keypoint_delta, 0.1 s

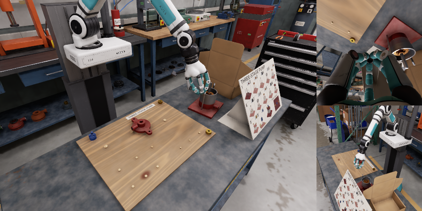R 211 427 717, 35 92 -15, 86 -26 43, 16, tips 0 -14 146, 16 -5 147, 11 14 147, -9 13 147, -13 -4 146. Base. Camera 609, 1 59 81, 100 -1 0

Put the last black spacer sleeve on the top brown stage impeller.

R541486533490504523465515509t500512493i481507489m490484490r512484488l515506491 B500500500
